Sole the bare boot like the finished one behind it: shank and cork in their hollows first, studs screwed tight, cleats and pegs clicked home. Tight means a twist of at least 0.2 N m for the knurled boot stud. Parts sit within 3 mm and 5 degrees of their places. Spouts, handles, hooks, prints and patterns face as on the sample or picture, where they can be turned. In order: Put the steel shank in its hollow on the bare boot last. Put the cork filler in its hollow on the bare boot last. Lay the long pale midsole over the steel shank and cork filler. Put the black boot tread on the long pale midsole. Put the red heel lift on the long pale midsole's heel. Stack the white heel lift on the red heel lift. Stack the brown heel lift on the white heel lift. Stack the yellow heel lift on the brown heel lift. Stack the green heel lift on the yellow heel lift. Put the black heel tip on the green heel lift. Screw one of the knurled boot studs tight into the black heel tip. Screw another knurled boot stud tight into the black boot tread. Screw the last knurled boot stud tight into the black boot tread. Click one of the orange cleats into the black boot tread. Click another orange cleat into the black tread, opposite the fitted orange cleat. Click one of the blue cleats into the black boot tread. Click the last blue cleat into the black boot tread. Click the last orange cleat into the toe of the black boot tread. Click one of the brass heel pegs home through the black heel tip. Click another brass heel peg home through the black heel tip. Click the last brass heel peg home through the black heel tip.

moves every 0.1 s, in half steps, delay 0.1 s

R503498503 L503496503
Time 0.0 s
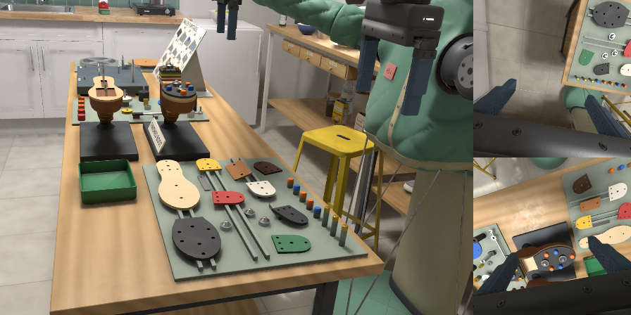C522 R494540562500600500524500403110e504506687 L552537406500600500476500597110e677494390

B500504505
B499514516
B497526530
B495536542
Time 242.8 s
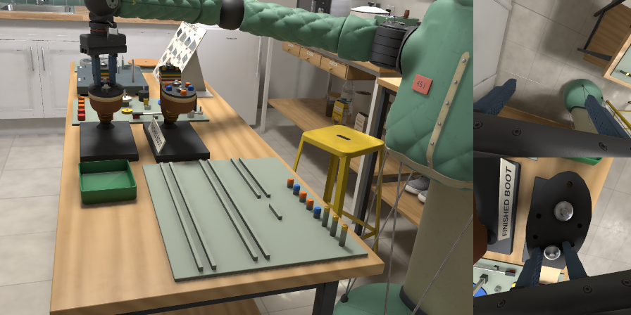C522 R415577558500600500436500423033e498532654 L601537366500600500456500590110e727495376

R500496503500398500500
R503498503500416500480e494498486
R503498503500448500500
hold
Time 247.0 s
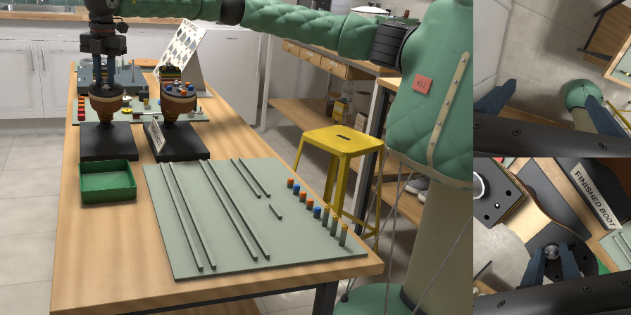C522 R415577558500600500596500471024e499529654 L601537366500600500456500590110e727495376

R501496501500530500500
hold
hold
hold
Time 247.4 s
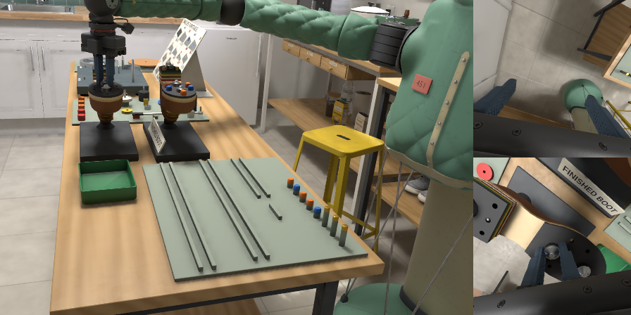C522 R415577558500600500591500459022e499529654 L601537366500600500456500590110e727495376

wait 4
R501496501500500500513
hold
hold
hold
R503490503
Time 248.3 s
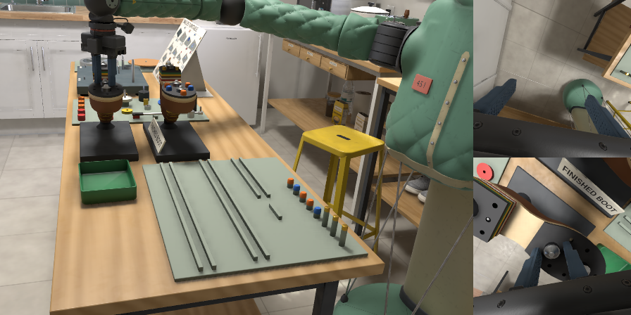C522 R415577558500600500591500459035e499528654 L601537366500600500456500590110e727495376

R503478503
R508460500500496500490
R522442494500488500500
R553442481500480500500e503478497
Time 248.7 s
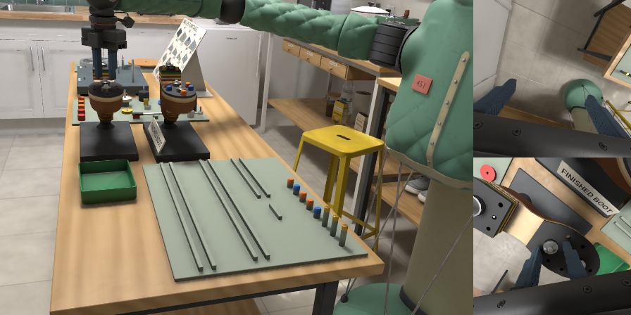C522 R417570557500600500593500462025e499526654 L600537366500600500456500590110e727495376

R589462466500472500500e507486510
R612484457500468500500e506496511
R620494454499468499500e502500504
R623500451499468499500e500500500
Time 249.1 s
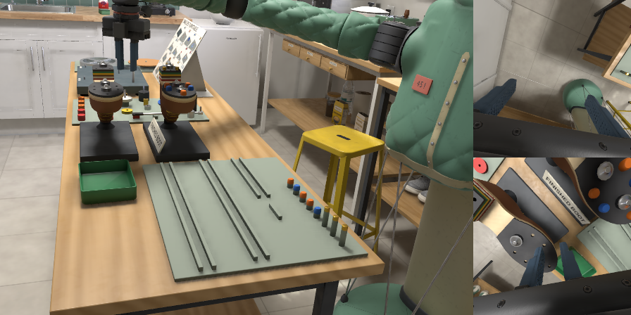C522 R435565550499600500598501480025e501524657 L601537366500600500456500590110e727496376

R622502452499468499500
R623502454501468499500
R624502452501466499500
R624510452499466499500
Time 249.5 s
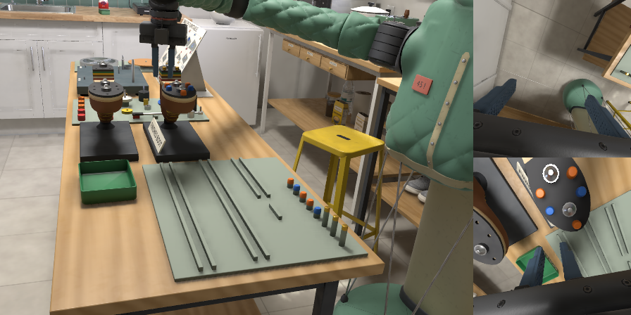C522 R459565540499600501600501503025e502523659 L601537366500600500456500590110e727495376

R622524452499466499500e488504475
R616538455500468497500e485506469
R613552455500466497500e482514464
R606564460499466499500e480526460
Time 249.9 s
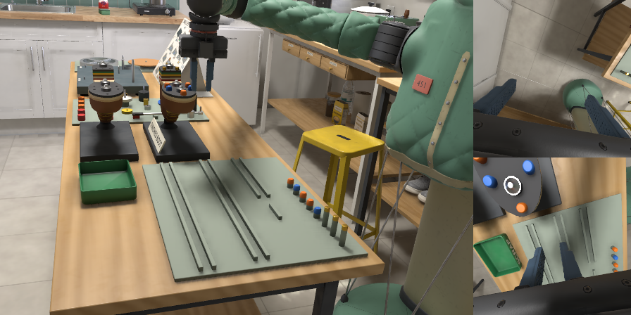C522 R484571529500600500596500527025e500523655 L601537366500600500456500590110e726495376

R603572460500466500500e479524455
R602572461500468500500
R601570463499468499500
R602570461499468499500
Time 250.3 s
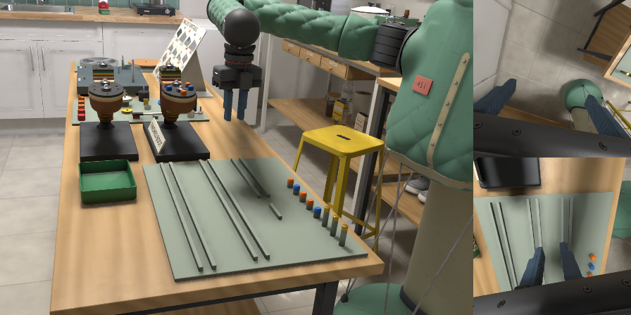C522 R506586520499600500587501549025e496527647 L601537366500600500456500590110e726495376

R598570463500470500500
R595568463500470500500
R594566464499472499500e479532423
R584558469499476499500e483528424
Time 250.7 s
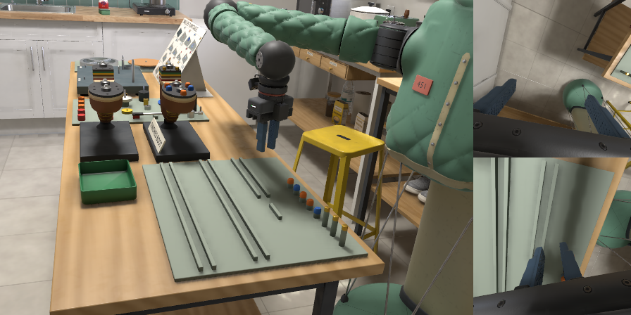C522 R526602512499600500574500568025e492534634 L601537365500600500456500590110e726495376

R566544477499484499500
R549532483499490499500
R532520489500494500500
R517510497
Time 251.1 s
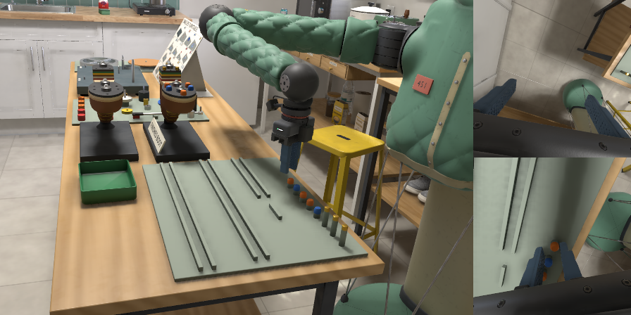C522 R539611506500600500566500575025e488540620 L601537366500600500456500590110e726495376

R507502501
hold
hold
R500504503
R499512501
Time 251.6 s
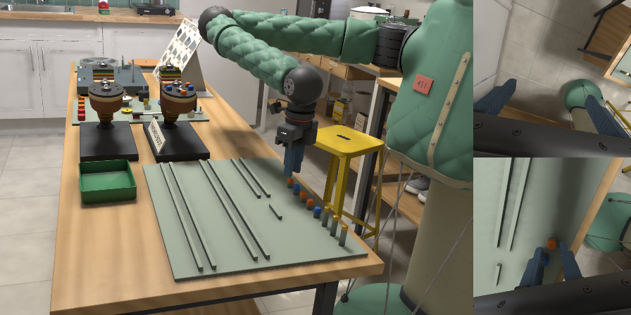C522 R540612506500600500565500576025e488540619 L601537366500600500456500590110e726495376

R500518500
R501520501
R500516503
R500510503
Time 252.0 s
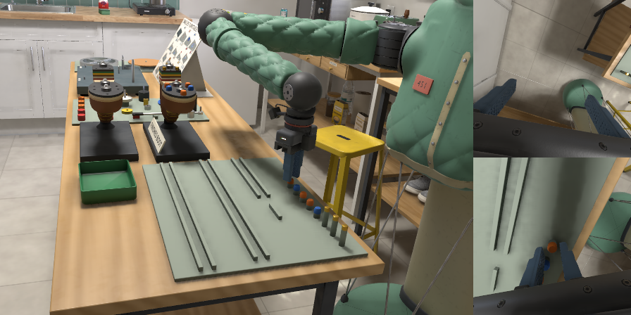C522 R540616506500600500565500576025e488542619 L601537365500600500456500590110e726495376

hold
R501500501
R501498501499500499482
hold
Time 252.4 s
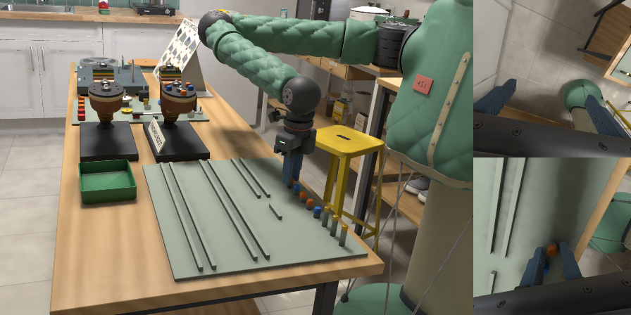C522 R540617506500600500565500576025e488544619 L601537366500600500456500590110e726495376

R500498503500500500500
hold
hold
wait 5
R500488503
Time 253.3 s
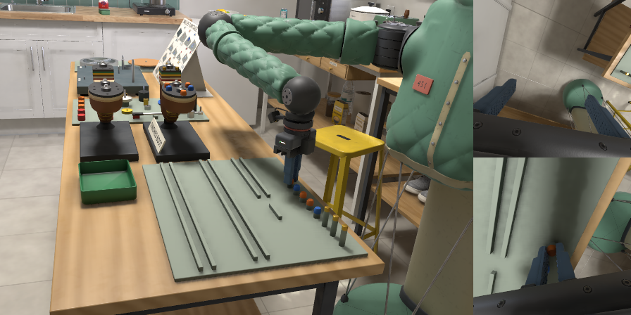C522 R540617506500600500565500576014e488544619 L601537366500600500456500590110e726495376

R499472504
R488450507e502468510
R472436515
R446426526
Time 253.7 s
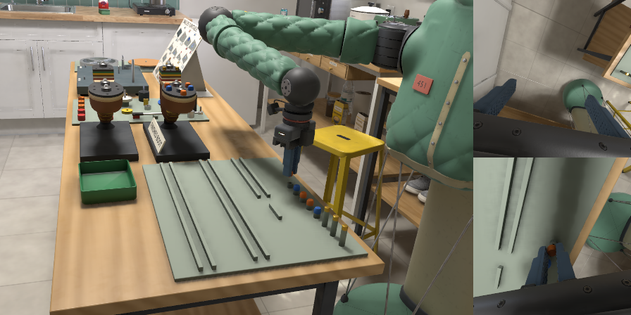C522 R538610506500600500565500576014e488540621 L601537365500600500456500590110e726495376

R425426536
R408424543
R404428544
R402428543
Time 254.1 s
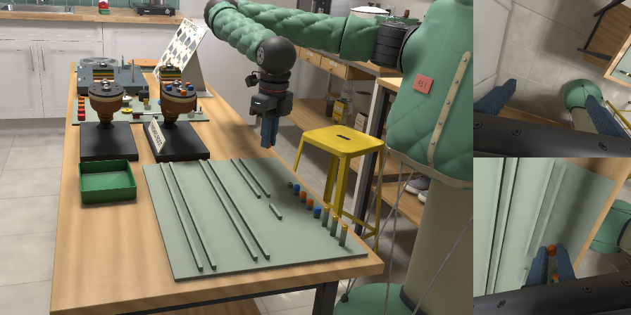C522 R519593515500600500565500576014e493532639 L601537366500600500456500590110e726495376

R408432543e519478553
R407430541e518476545
R404428544e518476542
R404430544
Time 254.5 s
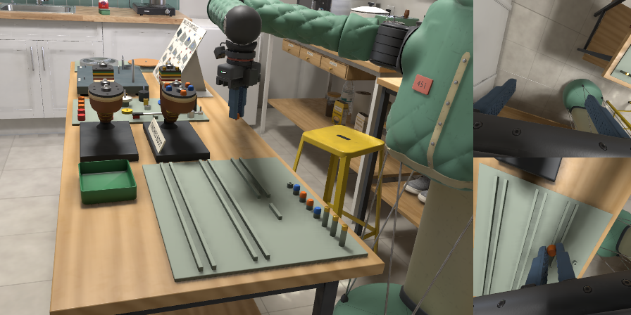C522 R499579523500600500565500576014e498526650 L601537365500600500456500590110e726495376

R402434546
R400444546
R397454546
R391468549
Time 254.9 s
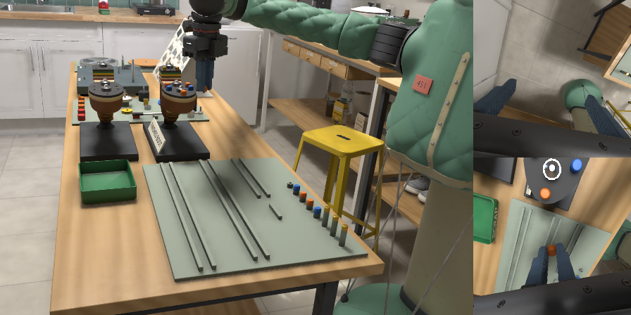C522 R481568532501600500565500576014e500525656 L601537366500600500456500590110e726495376

R388480552e505500510
R388490552499502501500e502502504
R387494550e499504499
R387498550
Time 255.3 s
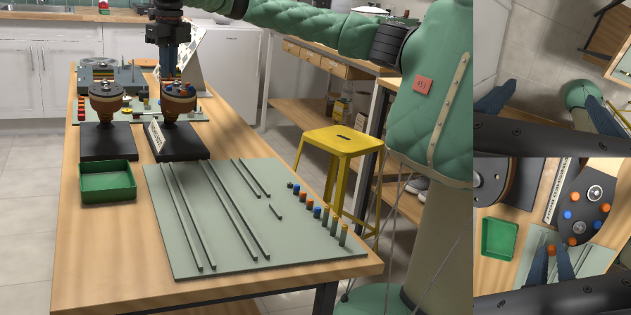C522 R454565543501600499566500575014e502525660 L601537366500600500456500590110e726495376

R390500550
R395510547
R407522541501500501500
R428530534
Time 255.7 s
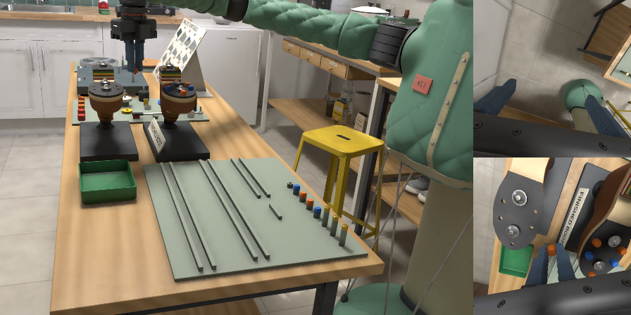C522 R432567553501600500566500575014e501527658 L601537366500600500456500590110e727495376

R446530526
R464522518
R480514509
R493504504
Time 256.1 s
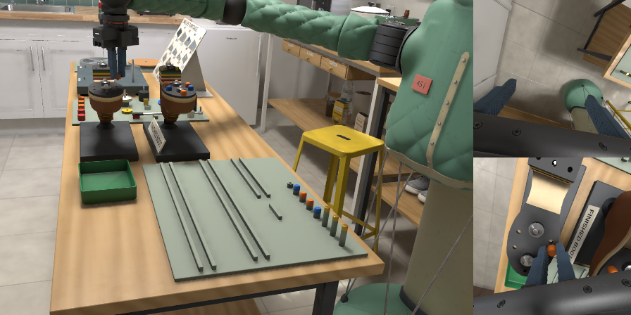C522 R423572557501600500566500575014e500529657 L600537366500600500456500590110e727495376

R500500503
hold
hold
R501506501
R501514501
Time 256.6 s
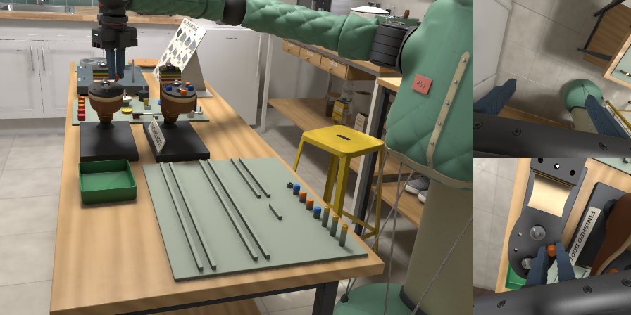C522 R423572557500600500566500575014e500529657 L601537366500600500456500590110e727495376

R503516503
R503514503
R502512504
R500512503e497502492
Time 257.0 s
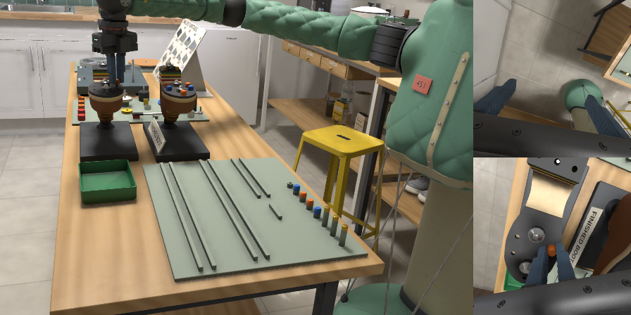C522 R423576557500600500566500575014e500531657 L601537366500600500456500590110e727495376

hold
R501506501
R501506501500500500500
hold
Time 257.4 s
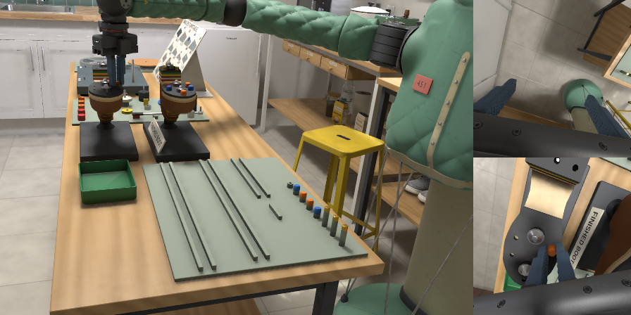C522 R423577557500600500566500575014e500530657 L601537366500600500456500590110e726495376

R500506503500500500510
R500506503500500500508
hold
hold
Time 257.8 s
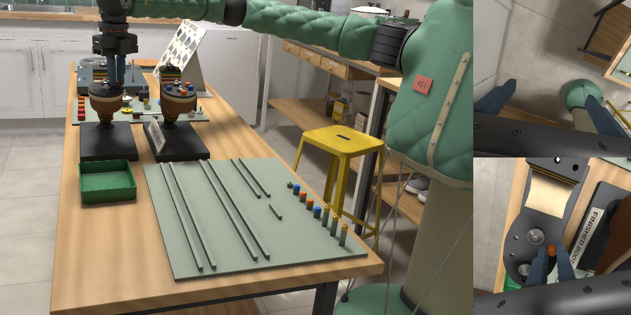C522 R423577557500600500566500575022e500530657 L601537366500600500456500590110e726495376

R503496503
R503490503
R501480501
R500476503
